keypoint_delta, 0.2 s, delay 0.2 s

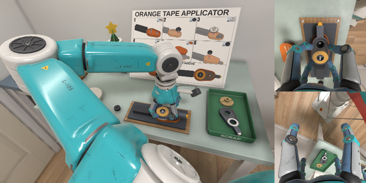R 324 313 101, 0 100 0, -82 0 58, 126, tips 0 -73 123, 72 0 123, 0 72 123, -72 0 123. L 48 425 341, 0 100 0, 45 0 -89, 53, tips 0 33 123, 33 0 123, 0 -33 123, -33 0 123. Camera 465, -8 68 73, 99 12 0

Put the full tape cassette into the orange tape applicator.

R500500500 L500508500492500516507500485t500494499i492501498m500508498r508501498
